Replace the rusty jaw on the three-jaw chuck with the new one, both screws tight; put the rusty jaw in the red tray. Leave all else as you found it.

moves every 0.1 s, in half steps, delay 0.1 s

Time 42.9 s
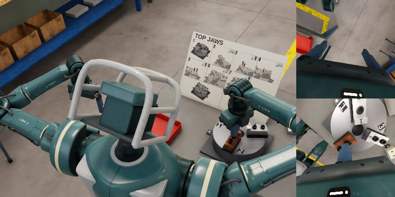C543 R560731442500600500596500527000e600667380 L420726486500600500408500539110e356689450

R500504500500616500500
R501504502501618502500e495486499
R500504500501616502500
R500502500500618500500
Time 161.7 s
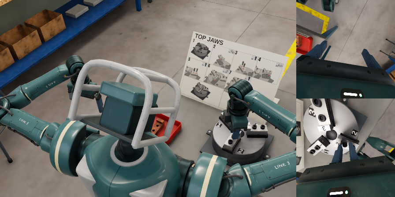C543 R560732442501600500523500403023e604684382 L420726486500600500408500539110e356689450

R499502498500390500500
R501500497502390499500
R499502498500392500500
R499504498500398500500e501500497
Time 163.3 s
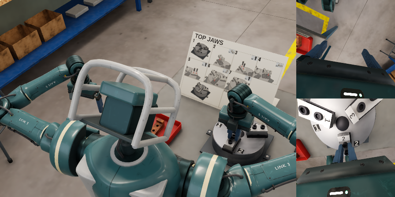C543 R559736442500600501574501433016e604686382 L420726486500600500408500539110e356689450

R503502501500562500500
R502502499499526498500
R503502498
hold
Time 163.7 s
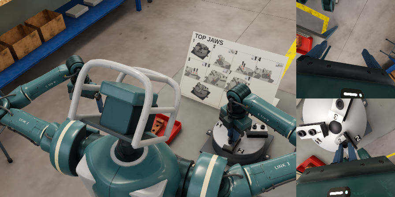C543 R559736442500600501553501415015e604686383 L420726486500600500408500539110e356689450

R500500500500500500500
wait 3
R500500500500500500510
R500500500500500500508
hold
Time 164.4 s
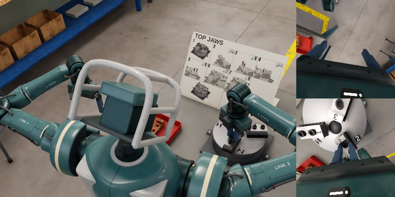C543 R559736442500600501552501415025e604686383 L420726486500600500408500539110e356689450

hold
hold
R502496499
R503490498498500501500
R503486498
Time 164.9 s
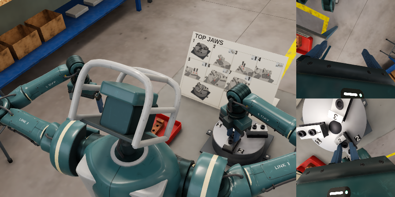C543 R559735442500600501553501415023e604685382 L420726486500600500408500539110e356689450

R501486497
R496490493
R493498488
R491502485
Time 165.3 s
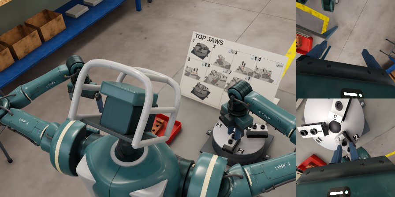C543 R558732441500600500552500415023e604685382 L420726486500600500408500539110e356689450

R490502480
R490502480
R491502485500498500500
R494500490500464500500
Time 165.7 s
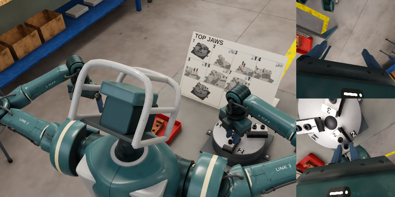C543 R556733437500600500553500415023e605685380 L420726486500600500408500539110e356689450

R498500497500422500500
R500500500500400500500
R500502500500398500500e500500500
R500506500502432499500
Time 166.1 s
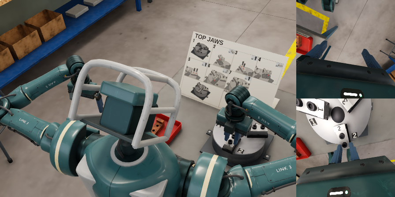C543 R556733436500600500591500459023e605686380 L420726486500600500408500539110e356689450

R500512500502474499500
R500514500
R500512500
R500508500
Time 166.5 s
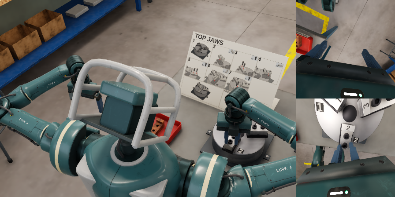C543 R556735436500600501598500479023e605687379 L420726486500600500408500539110e356689450

hold
hold
R500498500500500500477
hold
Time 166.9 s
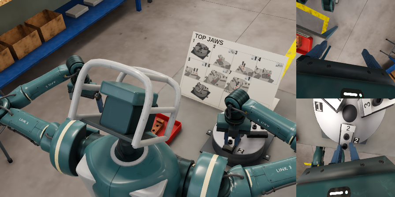C543 R556736436500600501598500479023e605687379 L420726486500600500408500539110e356689450

hold
R504500500
R504500500499504498500
R504500500499536498500
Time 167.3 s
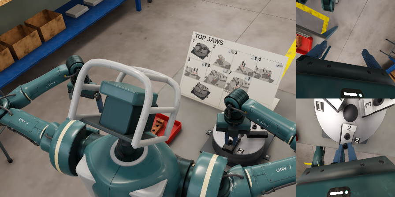C543 R555736436500600501598500478015e605687380 L420726486500600500408500539110e356689450

R504500500500578500500
R504500500500602500500
R506500499499604498500
R506500499499570498500e501492497
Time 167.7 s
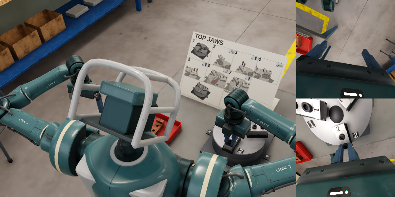C543 R555736436500600501564501423016e605687380 L420726486500600500408500539110e356689450

R508500498499530498500
R507500496497510499500
hold
R502500499500500500500
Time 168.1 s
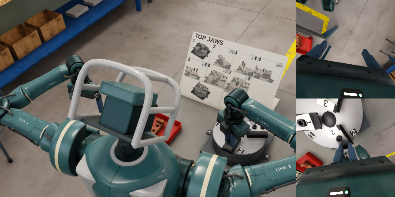C543 R555736437499600501554501416016e605686380 L420726486500600500408500539110e356689450

hold
hold
R502500499
R500500500
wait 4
R500500500500500500511
hold
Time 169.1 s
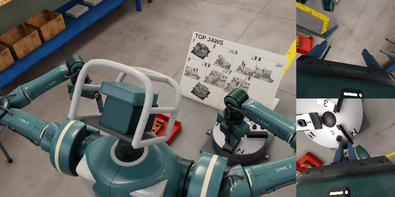C543 R555736437499600501554501416015e605686380 L420726486500600500408500539110e356689450

hold
hold
R502492499499502498500
R505474497496502498500
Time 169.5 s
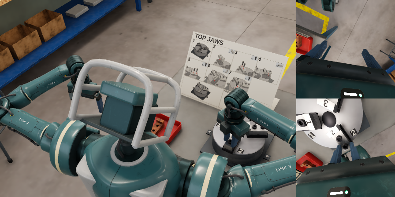C543 R555736436500600501554501416026e605686380 L420726486500600500408500539110e356689450

R503454493
R497436488
R491434477500500500519
R486444469
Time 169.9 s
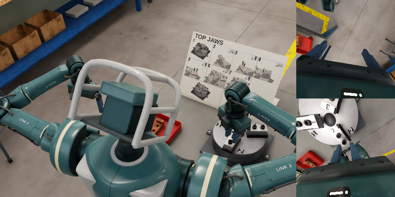C543 R555724434501600500553499415026e604681379 L420726486500600500408500539110e356689450

R486460469
R490474476
R493484485
hold
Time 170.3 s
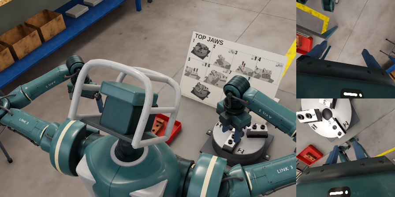C543 R553717428501600500553499415045e604679377 L420726486500600500408500539110e356689450

R499498498
R500500500
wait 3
R501500502
hold
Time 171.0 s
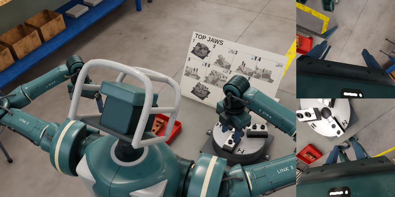C543 R552716428501600499553499415045e604679378 L420726486500600500408500539110e356689450

hold
R498500501
hold
hold
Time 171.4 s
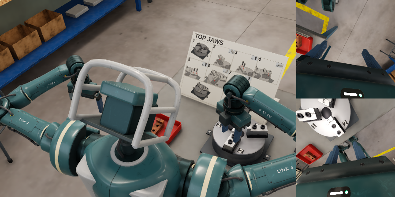C543 R552716428501600499553499415045e604679378 L420726486500600500408500539110e356689450

hold
hold
hold
hold
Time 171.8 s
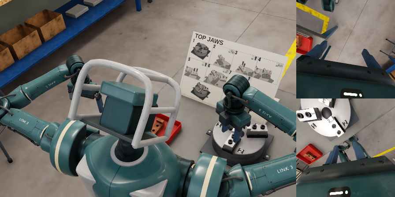C543 R552716428501600499553499415045e604679378 L420726486500600500408500539110e356689450

hold
hold
hold
